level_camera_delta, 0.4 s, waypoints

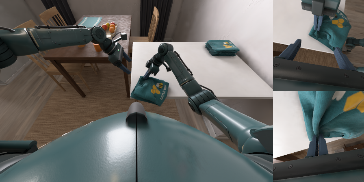R 62 461 450, -42 91 -3, -8 -7 -99, 4. L -44 355 434, 59 81 4, 0 6 -100, 90. Base. Head 0 54. Camera 1283, 0 81 58, 100 0 0

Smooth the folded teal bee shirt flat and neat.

R500501504493496504501 L505514461496520508491
